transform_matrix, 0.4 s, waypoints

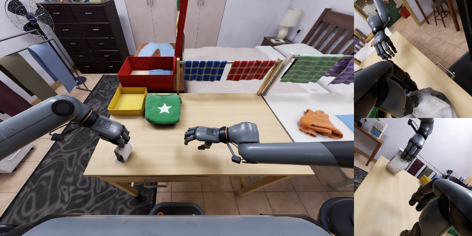R 391 -77 849, 10 35 -93, 30 89 36, 49, tips 17 14 124, 27 80 125, 6 80 125, -16 80 121. L 373 243 891, 0 0 -100, 9 100 0, 0, tips 17 -45 121, 25 -60 125, 6 -60 124, -13 -54 121. Base. Head 0 50. Camera 127 0 1351, 64 0 -77, 0 -100 0
right matrix: -0.950 0.296 0.096 0.391 0.311 0.885 0.347 -0.077 0.018 0.359 -0.933 0.849; gripper: 0.049; thumb: 0.017 0.014 0.124; index: 0.027 0.080 0.125; middle: 0.006 0.080 0.125; ring: -0.016 0.080 0.121
left matrix: -0.996 0.093 0.001 0.373 0.093 0.996 -0.003 0.243 -0.002 -0.003 -1.000 0.891; gripper: 0.000; thumb: 0.017 -0.045 0.121; index: 0.025 -0.060 0.125; middle: 0.006 -0.060 0.124; ring: -0.013 -0.054 0.121
base: 0.000 0.000 0.000
head: -0.001 0.872

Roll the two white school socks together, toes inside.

right matrix: -0.950 0.298 0.096 0.391 0.312 0.884 0.347 -0.077 0.018 0.359 -0.933 0.848; thumb: 0.016 0.015 0.124; index: 0.026 0.080 0.125; ring: -0.015 0.080 0.121
left matrix: -0.996 0.082 -0.015 0.375 0.084 0.979 -0.187 0.253 0.000 -0.187 -0.982 0.883; thumb: 0.021 -0.069 0.108; index: 0.023 -0.041 0.117; middle: 0.006 -0.049 0.120; ring: -0.013 -0.055 0.121
head: 0.007 0.871
